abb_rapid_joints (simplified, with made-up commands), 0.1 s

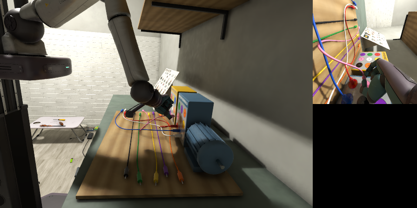R joints 11 69 -4 89 -81 -61 -28, 629 43 912, 71 20 -68, -14 98 14, 1, tips 18 35 107, 18 56 109, 6 46 62, -10 44 56, -22 42 51. Torso joints 828. Base. Camera 557 -652 1154, 0 97 -26, 100 1 6
MoveAbsJ [10.6,68.6,-4.3,88.7,-81.3,-61.2,-28.2], v10, fine, tool0;
g_MoveTo 1.1;
Set_thumb [17.5,34.9,107.1];
Set_index [18.3,56.4,109.4];
Set_middle [6.3,45.6,62.2];
Set_ring [-10.1,43.5,55.7];
Set_little [-21.8,41.8,50.6];
Set_torso [827.6];
Set_base [0.0,0.0,0.0];

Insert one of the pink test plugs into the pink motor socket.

MoveAbsJ [10.5,69.1,-4.4,87.3,-81.9,-61.2,-27.2], v60, fine, tool0;
g_MoveTo 0.0;
Set_thumb [19.6,50.6,97.2];
Set_index [22.2,39.9,98.5];
Set_middle [6.3,45.6,62.3];
Set_ring [-10.2,43.7,55.6];
Set_little [-21.3,41.7,50.6];
